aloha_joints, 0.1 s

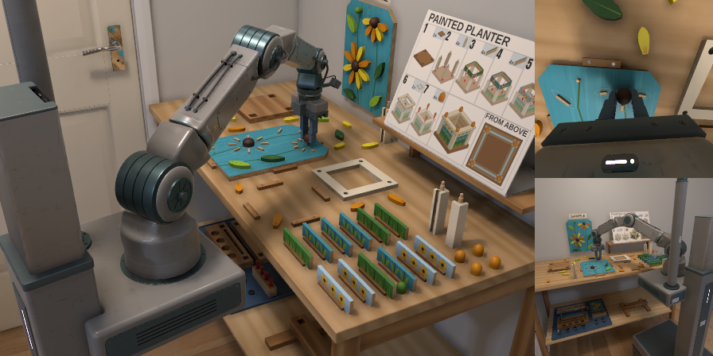R joints -22 59 10 56 -10 65 32, 666 307 45, 1 0 -100, 0 -100 0, 26. Torso joints 469. Base. Camera -302 -877 739, 50 72 -48, 82 -57 -1
[-0.389, 1.035, 0.178, 0.982, -0.172, 1.130, 0.557, 0.23, 0.469, 0.000, 0.000, 0.000]

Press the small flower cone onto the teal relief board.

[-0.391, 1.044, 0.176, 0.986, -0.173, 1.117, 0.558, 0.00, 0.469, 0.000, 0.000, 0.000]
